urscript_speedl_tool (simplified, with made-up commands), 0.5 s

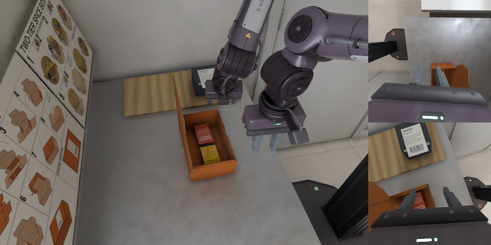R 96 644 657, 3 90 42, 100 0 -7, 70. L 159 506 361, 0 100 0, -100 0 -9, 30. Base. Camera 1653, -4 75 66, 100 5 0

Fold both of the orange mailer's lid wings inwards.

right: speedl(in_tool([0.005, -0.003, 0.005, 0.00, 0.00, 0.00]), a=5)
right: rq_move(92)
left: speedl(in_tool([-0.008, 0.001, 0.000, 0.00, 0.00, 0.00]), a=5)
left: rq_move(185)
set_base([0.001, 0.006, -0.019])
